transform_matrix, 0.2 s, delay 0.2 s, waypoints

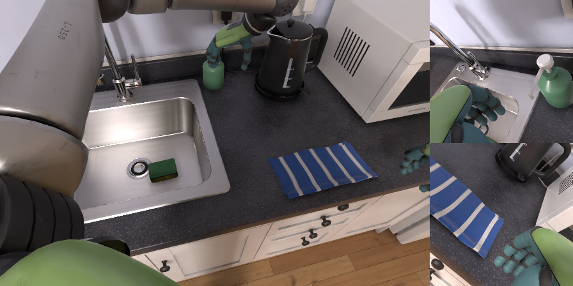R 607 -169 965, -1 0 -100, 56 83 -1, 34, tips 15 22 124, 21 72 125, 4 71 125, -12 71 121, -28 74 109. L 612 352 1066, 7 2 -100, 22 -98 -1, 62, tips 15 -8 124, 21 -86 125, 4 -85 126, -12 -86 122, -28 -88 110. Camera 111 44 1445, 50 36 -78, 59 -81 0
right matrix: -0.825 0.565 -0.007 0.607 0.565 0.825 -0.005 -0.169 0.003 -0.008 -1.000 0.965; gripper: 0.034; thumb: 0.015 0.022 0.124; index: 0.021 0.072 0.125; middle: 0.004 0.071 0.125; ring: -0.012 0.071 0.121; little: -0.028 0.074 0.109
left matrix: 0.973 0.221 0.073 0.612 0.220 -0.975 0.022 0.352 0.076 -0.005 -0.997 1.066; gripper: 0.062; thumb: 0.015 -0.008 0.124; index: 0.021 -0.086 0.125; middle: 0.004 -0.085 0.126; ring: -0.012 -0.086 0.122; little: -0.028 -0.088 0.110

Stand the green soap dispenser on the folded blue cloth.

right matrix: -0.829 0.559 0.001 0.607 0.559 0.829 -0.006 -0.169 -0.004 -0.004 -1.000 0.965; gripper: 0.036; index: 0.021 0.071 0.125; middle: 0.004 0.072 0.125; ring: -0.012 0.072 0.121; little: -0.028 0.074 0.110
left matrix: 0.968 0.237 0.076 0.661 0.236 -0.971 0.028 0.436 0.081 -0.009 -0.997 1.083; index: 0.020 -0.086 0.125; little: -0.028 -0.090 0.109
